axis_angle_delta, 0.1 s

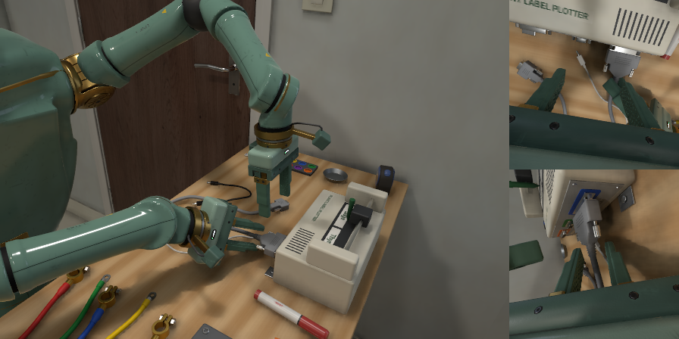R 588 278 844, 39 81 -44, 7 -51 -86, 30. L 600 324 913, 10 2 -99, 13 -99 -1, 74. Camera 901 -163 1301, -51 70 -49, 79 61 5

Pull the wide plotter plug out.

right position: 0.0 0.1 -0.1; rotation: -0.41 -0.11 -0.91 0.1
left position: 0.0 0.0 0.0
